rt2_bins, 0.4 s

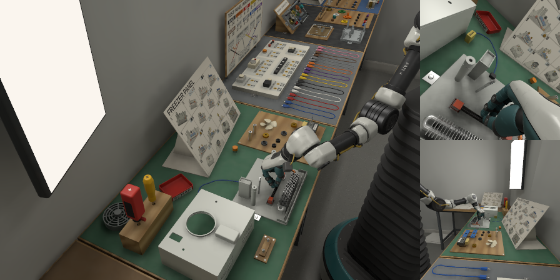R 566 -251 35, -10 15 -98, 47 -87 -18, 0, tips 15 43 124, 24 50 125, 6 51 124, -10 41 62, -21 40 56. Base. Camera 1183 322 927, -41 -65 -64, -83 55 -3

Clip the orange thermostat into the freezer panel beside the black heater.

0 127 128 132 128 128 128 255 128 125 129 128 130 128 129 129 128 128 128 126 128 128 127 128 128 128
